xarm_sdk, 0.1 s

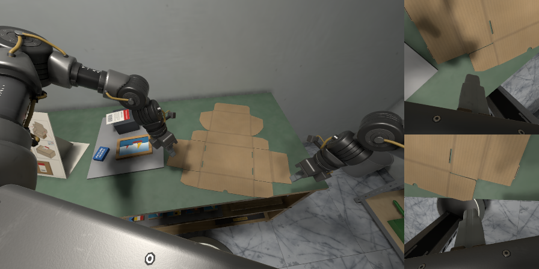R 454 -241 934, -8 29 -95, 51 -81 -29, 0. L 437 229 935, -7 -29 -95, -45 -84 29, 0. Base. Head 15 52. Camera 124 20 1515, 59 16 -79, 26 -97 0
right.set_servo_cartesian([454.1, -240.6, 933.7, -163.2, -4.7, 31.0])
right.set_gripper_position(0)
left.set_servo_cartesian([436.7, 229.1, 934.8, 162.9, -3.9, -26.9])
left.set_gripper_position(0)
base.move(0.0, 0.0, 0.0)
head.move(15.0, 52.0)

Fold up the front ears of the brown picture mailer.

right.set_servo_cartesian([452.8, -237.8, 901.8, -169.2, -4.8, 46.0])
right.set_gripper_position(1)
left.set_servo_cartesian([426.7, 223.1, 902.0, 168.9, -3.9, -39.8])
